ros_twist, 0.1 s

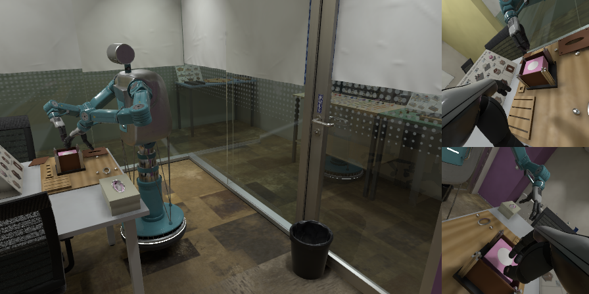R 477 -53 933, -7 13 -99, -6 99 14, 17, tips 15 31 125, 21 63 125, 4 62 125. L 419 251 951, 0 0 -100, -70 71 0, 96, tips 15 29 113, 22 -122 114, 4 -123 115. Base. Camera 530 2005 1517, -45 -82 -34, -87 49 -2

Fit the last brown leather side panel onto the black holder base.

right_twist: {linear: {x: -0.002, y: -0.002, z: 0.023}, angular: {x: 0.00, y: 0.00, z: 0.00}}
right_gripper: {position: 0.017}
right_thumb: {thumb_x: 0.000, thumb_y: 0.000, thumb_z: 0.000}
right_index: {index_x: 0.000, index_y: 0.000, index_z: 0.000}
right_middle: {middle_x: 0.000, middle_y: 0.000, middle_z: 0.000}
left_twist: {linear: {x: 0.000, y: 0.000, z: 0.000}, angular: {x: 0.00, y: 0.00, z: 0.00}}
left_gripper: {position: 0.096}
left_thumb: {thumb_x: 0.000, thumb_y: 0.000, thumb_z: 0.000}
left_index: {index_x: 0.000, index_y: 0.000, index_z: 0.000}
left_middle: {middle_x: 0.000, middle_y: 0.000, middle_z: 0.000}
cmd_vel: {linear: {x: 0.000, y: 0.000}, angular: {z: 0.00}}
